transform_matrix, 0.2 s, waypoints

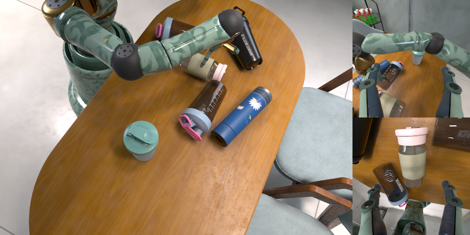R 486 -30 151, -23 20 -95, 2 -98 -21, 83, tips 0 -50 96, 0 49 97. L 376 -48 335, 33 -87 -37, -93 -36 -1, 83, tips 0 50 96, 0 -49 97. Camera 597 -544 794, -14 39 -91, 90 44 4
right matrix: 0.973 0.016 -0.232 0.486 0.064 -0.977 0.203 -0.030 -0.224 -0.212 -0.951 0.151; gripper: 0.083; thumb: 0.000 -0.050 0.096; index: 0.000 0.049 0.097
left matrix: 0.124 -0.934 0.334 0.376 -0.344 -0.356 -0.869 -0.048 0.931 -0.008 -0.366 0.335; gripper: 0.083; thumb: 0.000 0.050 0.096; index: 0.000 -0.049 0.097

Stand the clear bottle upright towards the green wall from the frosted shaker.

right matrix: 0.971 0.013 -0.238 0.486 0.062 -0.978 0.199 -0.031 -0.230 -0.208 -0.951 0.131
left matrix: 0.123 -0.934 0.335 0.378 -0.344 -0.356 -0.869 -0.048 0.931 -0.008 -0.365 0.315
